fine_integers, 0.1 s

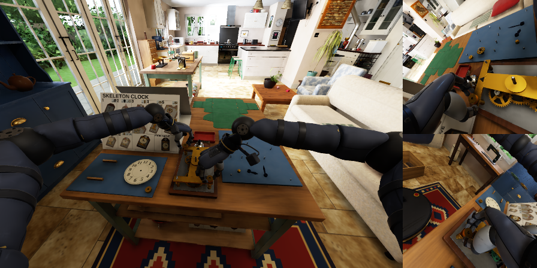R 438 -6 85, 0 -1 -100, -27 96 -1, 16, tips 15 31 124, 24 63 125, 6 61 124, -10 42 56, -22 42 51. L 614 116 87, 0 1 -100, -70 72 1, 29, tips 15 -25 124, 24 -69 126, 6 -69 125, -10 -40 66, -21 -39 59. Base. Camera 137 6 510, 80 5 -60, 6 -100 0
43828,-650,8490,4225,-31079,147,1633,1533,3073,12359,2381,6273,12525,623,6140,12432,-973,4164,5639,-2182,4183,5122,61441,11622,8713,-11823,29069,146,2916,1488,-2478,12436,2370,-6889,12559,630,-6898,12516,-1006,-4030,6624,-2125,-3945,5921,0,0,0

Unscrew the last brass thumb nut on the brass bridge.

43858,-746,8604,9431,-29928,158,127,1533,4173,12059,2281,5473,12325,616,5657,12251,-1073,4364,5539,-2152,4186,5087,61470,11526,8724,-6593,30667,135,2892,1506,-2486,12437,2369,-6895,12557,629,-6905,12513,-1009,-4030,6623,-2096,-3947,5937,3,-2,-1
